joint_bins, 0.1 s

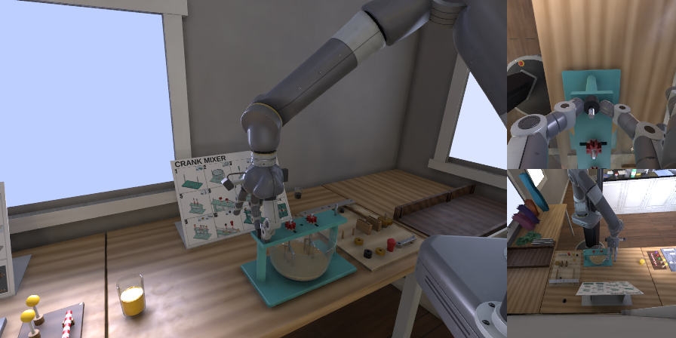R joints -38 31 33 106 -37 57 39, 286 474 977, 0 0 -100, 88 47 0, 20, tips 0 -23 176, 30 110 169, 0 21 178, -30 109 169. Torso joints 782. Base. Camera -318 446 1342, 94 8 -32, 9 -100 1

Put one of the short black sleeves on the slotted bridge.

128 128 128 128 128 128 128 9 128 127 128 128 128 128 128 131 128 128 128 128 128 128 128 128
